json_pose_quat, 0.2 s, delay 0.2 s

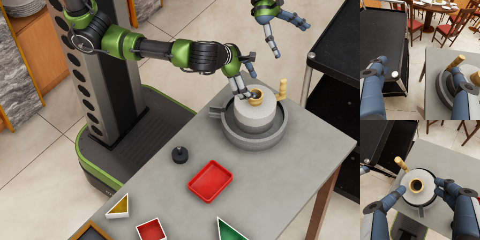R 541 -7 226, 48 23 -85, 41 -91 -1, 57, tips 0 -38 145, 12 36 146, -12 36 146. L 540 217 210, 85 -7 -52, -6 -100 3, 126, tips 0 75 145, 12 -74 147, -12 -74 147. Base. Camera 1087 -926 1624, -38 42 -83, 80 60 -6
{"right": {"position": [0.541, -0.007, 0.226], "rotation": [0.065, -0.940, -0.201, -0.269], "gripper": 0.057, "thumb": [0.000, -0.038, 0.145], "index": [0.012, 0.036, 0.146], "middle": [-0.012, 0.036, 0.146]}, "left": {"position": [0.540, 0.217, 0.210], "rotation": [0.029, 0.873, -0.021, 0.487], "gripper": 0.126, "thumb": [0.000, 0.075, 0.145], "index": [0.012, -0.074, 0.147], "middle": [-0.012, -0.074, 0.147]}, "base": [0.000, 0.000, 0.000]}

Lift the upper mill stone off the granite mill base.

{"right": {"position": [0.543, 0.003, 0.215], "rotation": [0.058, -0.941, -0.219, -0.253], "index": [0.012, 0.037, 0.146], "middle": [-0.012, 0.037, 0.146]}}
